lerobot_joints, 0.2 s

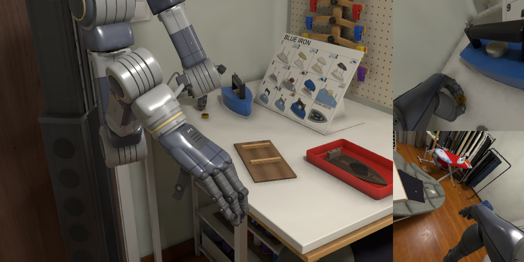R joints 41 4 19 127 22 -100 -31, 302 -421 1040, 0 0 -100, 94 -34 0, 96, tips 15 -12 123, 21 106 124, 4 106 125, -13 107 122, -28 104 102. L joints -18 26 123 95 -12 -45 -16, 139 551 835, 0 -1 -100, 4 -100 1, 17, tips 15 -29 124, 24 -63 125, 6 -61 125, -10 -42 56, -22 -42 51. Torso joints 717. Base. Camera 394 -1030 1441, -16 90 -41, 99 16 -4
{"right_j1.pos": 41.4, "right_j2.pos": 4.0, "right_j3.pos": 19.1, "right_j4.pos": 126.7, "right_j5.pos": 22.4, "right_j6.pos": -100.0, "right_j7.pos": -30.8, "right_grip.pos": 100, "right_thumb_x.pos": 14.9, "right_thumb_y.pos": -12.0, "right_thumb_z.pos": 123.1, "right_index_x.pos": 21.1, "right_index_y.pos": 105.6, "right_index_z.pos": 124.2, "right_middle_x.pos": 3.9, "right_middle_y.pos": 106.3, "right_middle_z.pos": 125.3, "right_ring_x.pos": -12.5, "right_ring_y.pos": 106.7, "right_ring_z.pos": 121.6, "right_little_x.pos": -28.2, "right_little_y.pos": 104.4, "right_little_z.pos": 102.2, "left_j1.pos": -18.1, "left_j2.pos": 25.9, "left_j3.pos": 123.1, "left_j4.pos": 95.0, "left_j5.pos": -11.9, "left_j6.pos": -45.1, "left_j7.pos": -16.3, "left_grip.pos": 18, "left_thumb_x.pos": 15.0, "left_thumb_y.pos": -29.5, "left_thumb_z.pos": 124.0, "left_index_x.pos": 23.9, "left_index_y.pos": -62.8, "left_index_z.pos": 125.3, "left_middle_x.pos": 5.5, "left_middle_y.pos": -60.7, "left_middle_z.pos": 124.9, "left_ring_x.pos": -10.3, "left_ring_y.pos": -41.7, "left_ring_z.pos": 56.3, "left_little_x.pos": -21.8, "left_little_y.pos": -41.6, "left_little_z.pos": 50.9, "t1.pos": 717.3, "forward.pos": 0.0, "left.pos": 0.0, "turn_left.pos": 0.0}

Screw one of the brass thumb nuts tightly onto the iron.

{"right_j1.pos": 41.3, "right_j2.pos": 4.0, "right_j3.pos": 19.1, "right_j4.pos": 126.6, "right_j5.pos": 22.3, "right_j6.pos": -99.9, "right_j7.pos": -30.7, "right_grip.pos": 100, "right_thumb_x.pos": 14.9, "right_thumb_y.pos": -12.0, "right_thumb_z.pos": 123.1, "right_index_x.pos": 21.1, "right_index_y.pos": 105.6, "right_index_z.pos": 124.3, "right_middle_x.pos": 3.9, "right_middle_y.pos": 106.3, "right_middle_z.pos": 125.3, "right_ring_x.pos": -12.6, "right_ring_y.pos": 106.7, "right_ring_z.pos": 121.6, "right_little_x.pos": -28.2, "right_little_y.pos": 104.3, "right_little_z.pos": 102.2, "left_j1.pos": -21.6, "left_j2.pos": 24.2, "left_j3.pos": 123.0, "left_j4.pos": 96.5, "left_j5.pos": -14.3, "left_j6.pos": -46.9, "left_j7.pos": -9.9, "left_grip.pos": 3, "left_thumb_x.pos": 17.0, "left_thumb_y.pos": -49.5, "left_thumb_z.pos": 118.0, "left_index_x.pos": 21.9, "left_index_y.pos": -50.8, "left_index_z.pos": 121.3, "left_middle_x.pos": 5.4, "left_middle_y.pos": -53.1, "left_middle_z.pos": 121.8, "left_ring_x.pos": -10.2, "left_ring_y.pos": -43.3, "left_ring_z.pos": 55.6, "left_little_x.pos": -21.1, "left_little_y.pos": -40.9, "left_little_z.pos": 51.6, "t1.pos": 717.3, "forward.pos": 0.0, "left.pos": 0.0, "turn_left.pos": 0.0}
